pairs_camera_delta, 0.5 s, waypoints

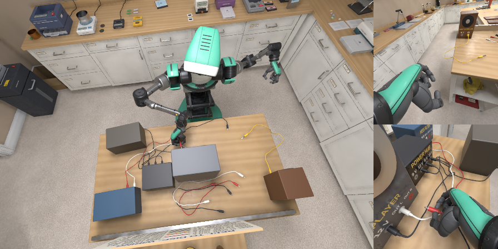R -39 136 1119, 37 75 55, -93 32 19, 1, tips 18 35 106, 18 56 108, 7 46 62, -10 44 55, -22 42 50. L 569 -302 1175, -31 66 68, -65 -67 35, 15, tips 17 -26 106, 17 -68 108, 6 -43 74, -10 -40 66, -21 -39 60. Base. Camera 1110, -5 -42 -90

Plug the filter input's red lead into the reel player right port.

R: position x=-6 y=+32 z=-1 rotation rx=+0.5 ry=+3.8 rz=+4.2 grip=-1 thumb thumb_x=+1 thumb_y=+14 thumb_z=-7 index index_x=+3 index_y=-14 index_z=-9 middle middle_x=+0 middle_y=+0 middle_z=+0 ring ring_x=+0 ring_y=+0 ring_z=+0 little little_x=+0 little_y=+0 little_z=+1 | L: position x=+0 y=+0 z=+0 grip=+1 thumb thumb_x=-1 thumb_y=+0 thumb_z=+0 index index_x=+0 index_y=+0 index_z=+0 middle middle_x=+0 middle_y=+0 middle_z=+0 ring ring_x=+0 ring_y=+0 ring_z=+0 little little_x=+0 little_y=+0 little_z=+0 | base forward=+0 left=+0 turn_left=+0.0
